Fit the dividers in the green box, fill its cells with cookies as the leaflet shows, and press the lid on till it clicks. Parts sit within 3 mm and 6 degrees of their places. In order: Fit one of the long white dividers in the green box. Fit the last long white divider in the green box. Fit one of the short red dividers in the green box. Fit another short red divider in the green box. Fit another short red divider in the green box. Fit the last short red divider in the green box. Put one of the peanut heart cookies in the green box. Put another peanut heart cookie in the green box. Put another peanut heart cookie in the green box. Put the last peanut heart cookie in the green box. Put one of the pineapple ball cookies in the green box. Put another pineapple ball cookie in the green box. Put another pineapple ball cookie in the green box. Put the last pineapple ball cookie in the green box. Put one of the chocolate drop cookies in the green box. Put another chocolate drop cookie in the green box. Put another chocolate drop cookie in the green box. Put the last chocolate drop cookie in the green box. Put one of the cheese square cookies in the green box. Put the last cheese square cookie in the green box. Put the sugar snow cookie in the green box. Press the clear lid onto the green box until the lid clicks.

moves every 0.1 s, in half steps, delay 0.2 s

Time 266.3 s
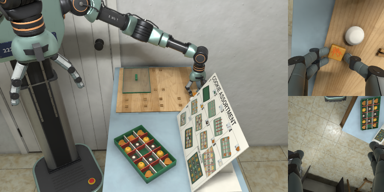C539 R445591369500600500587500550126t500425646i512574647m488574647e385561415 L570717527500600500404500472028t500523646i512479647m488479647e496631539

Lt500495499i500504499
R493500504 Li500505499m500503499
hold
hold
L496474499
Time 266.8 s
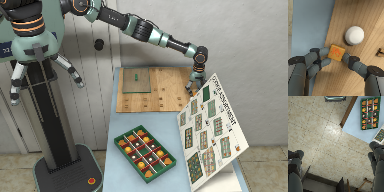C539 R445591369500600500587500550126t500425646i512574647m488574647e385561415 L570717527500600500404500472023t500521645i512479647m488483646e496631539

L493452498
L480442487500504498500
L457450470500510498500
L435462449500516500500
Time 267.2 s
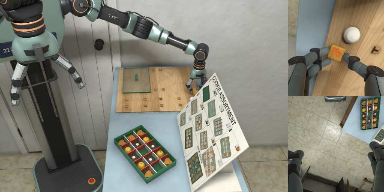C539 R445592369500600500587500550126t500425646i512574647m488574647e385561415 L569710526500600500404500473023t500521645i512479647m488483646e496627547

L419476434500520500500
L411488426498520500500
L408494423499522502500
L410496422499522502500
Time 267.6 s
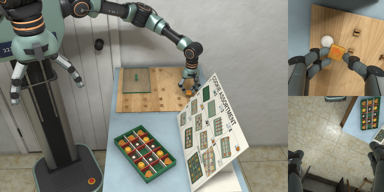C539 R445591369500600500587500550126t500425646i512574647m488574647e385561415 L554706513501600501401501486023t500521645i512479647m488483646e495616558

L413496425498522501500
L415496425498520501500
L418496422500522500500
L422498415500522500500
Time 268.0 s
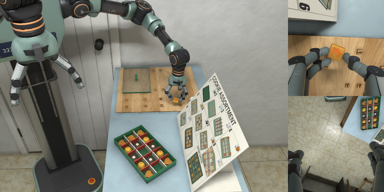C539 R445591369500600500587500550126t500425646i512574647m488574647e385561415 L534705495500600500400500503023t500521645i512479647m488483646e494619559

L431498408500522500500
L441498400498522500500
L451496397500522500500
L460498395500520500500
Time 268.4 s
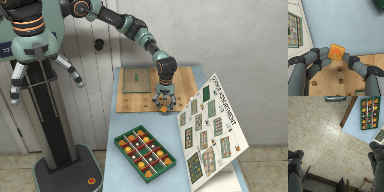C539 R445591369500600500587500550126t500425646i512574647m488574647e385561415 L522705478500600500401500517023t500521645i512479647m488483646e485642549

L469498388500520500500
L480498390500522500500
L487496386500522500500
L493496384500522500500
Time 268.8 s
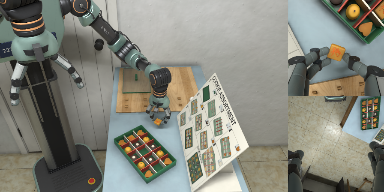C539 R445591369500600500587500550126t500425646i512574647m488574647e385561415 L516706456500600500405500532023t500521645i512479647m488483646e475657523

L498496387500522498500
L498498387500522498500
L498498387500522498500
L498500389500522498500
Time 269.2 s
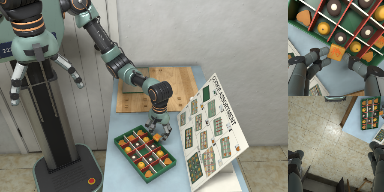C539 R445591369500600500587500550126t500425646i512574647m488574647e385561415 L515706432499600500411499546023t500521645i512479647m488483646e469657496

L499502393500520498500
L497508416498516499500
L498510443498510499500
L498510476500504498500
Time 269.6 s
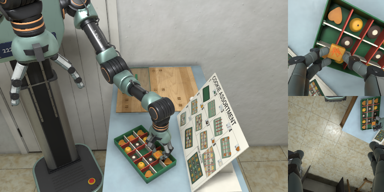C539 R445591369500600500587500550126t500425646i512574647m488574647e385561415 L515707410499600500419499558023t500521645i512479647m488483646e468645475

hold
hold
hold
hold
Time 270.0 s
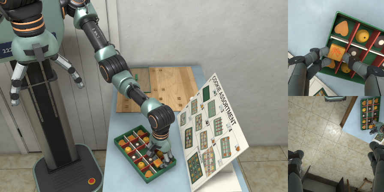C539 R445591369500600500587500550126t500425646i512574647m488574647e385561415 L515708407500600500420500560023t500521645i512479647m488483646e469642471

hold
hold
hold
L497496505
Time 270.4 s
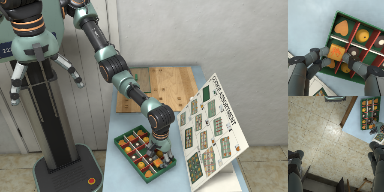C539 R445591369500600500587500550126t500425646i512574647m488574647e385561415 L515708407500600500420500560023t500521645i512479647m488483646e469642471

hold
hold
L498496500
L498500500
L498506500
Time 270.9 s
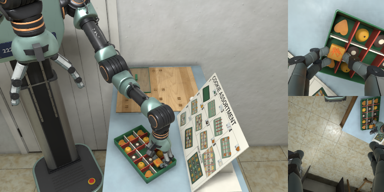C539 R445591369500600500587500550126t500425646i512574647m488574647e385561415 L515708407500600500420500560023t500521645i512479647m488483646e469642472

L496510501
L496508501
Lt500499500i500503499
L497500503t500499500i500501500
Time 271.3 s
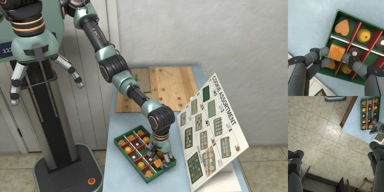C539 R445591369500600500587500550126t500425646i512574647m488574647e385561415 L516710407500600500420500560023t500521645i512479647m488483646e469641471

Lt500501500i500498500m500498500
Lt500503500i500497500m500497500
Lt500504500i500496500m500495500
Lt500508500i500491500m500490501
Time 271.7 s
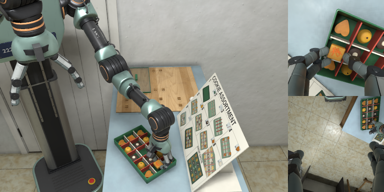C539 R445591369500600500587500550126t500425646i512574647m488574647e385561415 L516711407500600500420500560025t500522646i512478647m488483646e469642471

Lt500507500m500490501
Li500493500m500492501
Li500497500
Li500499500
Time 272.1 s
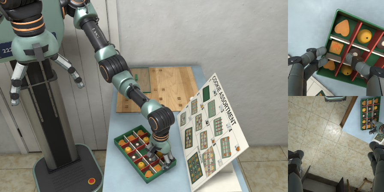C539 R445591369500600500587500550126t500425646i512574647m488574647e385561415 L516711407500600500420500560043t500531646i512470647m488472647e469642471

Li500501500
Lm500499500
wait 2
L495482512t500499500i500502500m500501500
L491468527
L483470556
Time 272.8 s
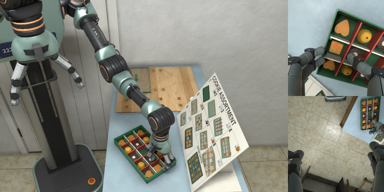C539 R445591369500600500587500550126t500425646i512574647m488574647e385561415 L515710407500600500420500560044t500531646i512470647m488470647e468643472

L477480578t500499500
L476490597
L479494609
L492498612
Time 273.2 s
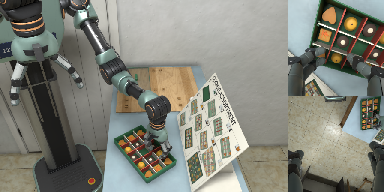C539 R445591369500600500587500550126t500425646i512574647m488574647e385561415 L511705424501600500420501560042t500530646i512471647m488471647e466655487

L505500614500500502500
L518500611
L527498611
L534498609
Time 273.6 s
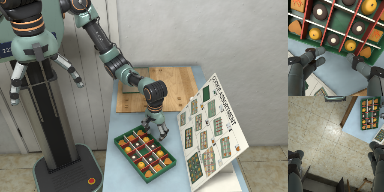C539 R445591369500600500587500550126t500425646i512574647m488574647e385561415 L513706444500600500420500560042t500530646i512471647m488471647e470660511

L538498606
L541498603
L543496603
L545496604
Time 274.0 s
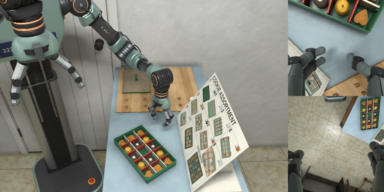C539 R445591369500600500587500550126t500425646i512574647m488574647e385561415 L521706466500600500420500560042t500530646i512471647m488471647e480652534

L547498602
L551498602
L554498596
L561496594
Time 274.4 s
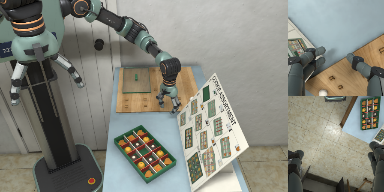C539 R445591369500600500587500550126t500425646i512574647m488574647e385561415 L531706487500600500420500560042t500530646i512471647m488471647e489633553

L566496588
L574496578
L584496569
L592500559
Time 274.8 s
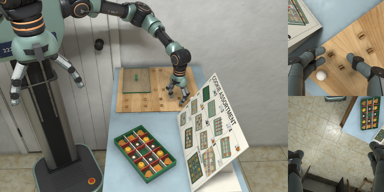C539 R445591369500600500587500550126t500425646i512574647m488574647e385561415 L548706506500600500420500560042t500530646i512471647m488471647e494618558

L587508550
L565518535
L536524520
L515520509
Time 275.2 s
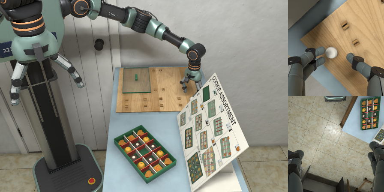C539 R445591369500600500587500550126t500425646i512574647m488574647e385561415 L564707515499600499420500560042t500530646i512471647m488471647e495627549

hold
hold
hold
L497506503
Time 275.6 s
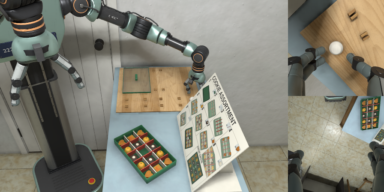C539 R445591369500600500587500550126t500425646i512574647m488574647e385561415 L566710516500600500420500560042t500530646i512471647m488471647e495630545

L498516500
L498524500
L498524499
L496520501
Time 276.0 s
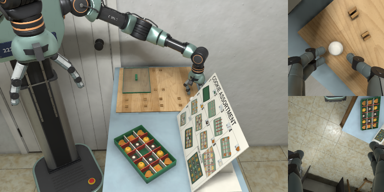C539 R445591369500600500587500550126t500425646i512574647m488574647e385561415 L567714516500600500420500560042t500530646i512471647m488471647e495632542

L494512500
hold
L496498501
hold
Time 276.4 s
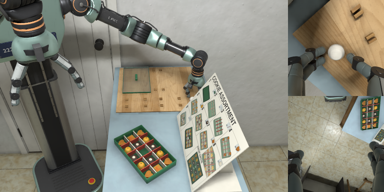C539 R445591369500600500587500550126t500425646i512574647m488574647e385561415 L567717516500600500420500560042t500530646i512471647m488471647e494634540

Lt500495500i500505500m500504500
Li500506500m500505500
Lt500495500i500506500m500505500
Lt500496500i500504500m500505500
Lt500496499i500503499m500503499
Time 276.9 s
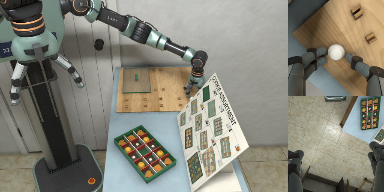C539 R445591369500600500587500550126t500425646i512574647m488574647e385561415 L567717516500600500420500560034t500526646i512476647m488474647e494634540

Lt500495498i500504498m500503499
Lt500495498i500505498m500503499
Lt500496499
Li500506499
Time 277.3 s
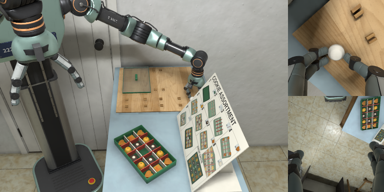C539 R445591369500600500587500550126t500425646i512574647m488574647e385561415 L567717516500600500420500560028t500523645i512477647m488479646e494634540

hold
hold
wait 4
L496474501
L491454498
